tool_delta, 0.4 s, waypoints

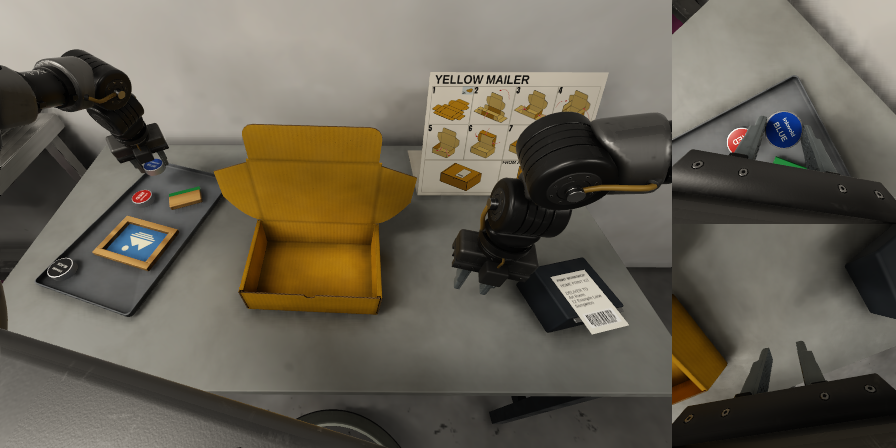R 245 507 262, 0 100 -1, 97 0 -25, 35. L -482 539 628, -20 93 31, 85 1 52, 48. Base. Head 14 52. Camera 614, 0 78 62, 100 0 0

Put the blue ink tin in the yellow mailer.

R500500500500500500500 L396494433478499556490 B500500500
